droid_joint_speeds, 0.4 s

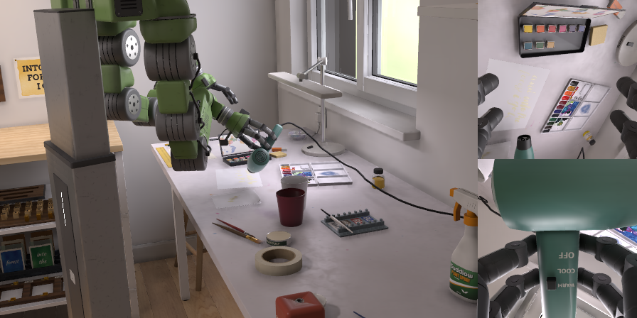R joints -55 10 23 81 68 137 73, 499 31 154, 63 -54 -56, 27 82 -50, 29, tips 18 -22 146, 18 23 146, -18 23 146, -18 -22 146. L joints 37 -3 62 70 149 151 -89, 517 381 208, 43 -27 -86, 89 -3 45, 109, tips 19 63 147, 18 -62 147, -18 -63 146, -18 63 147. Torso joints 652. Base. Camera -527 -1574 649, 48 84 -27, 86 -51 -5

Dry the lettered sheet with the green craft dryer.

[0.02, -0.16, 0.06, 0.15, -0.02, 0.02, -0.07, 0.89, 0.000, 0.000, 0.000, 0.000, 0.000, 0.000, 0.000, 0.000, 0.000, 0.000, 0.000, 0.000, 0.00, 0.00, 0.00, 0.00, 0.00, 0.00, 0.00, 0.14, 0.000, 0.000, 0.000, 0.000, 0.000, 0.000, 0.000, 0.000, 0.000, 0.000, 0.000, 0.000, 0.000, 0.000, 0.000, 0.000]
